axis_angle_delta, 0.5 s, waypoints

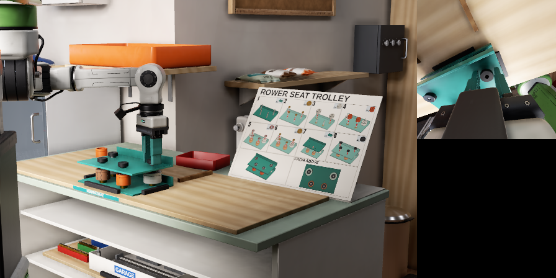R 625 -314 92, 0 0 -100, -89 -46 0, 35. Base. Camera -1092 -309 449, 98 -9 -17, -9 -100 0

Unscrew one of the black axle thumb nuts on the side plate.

position: 0.0 0.0 0.0; rotation: 0.00 -0.01 -1.00 65.6
base: 0.0 0.0 0.0
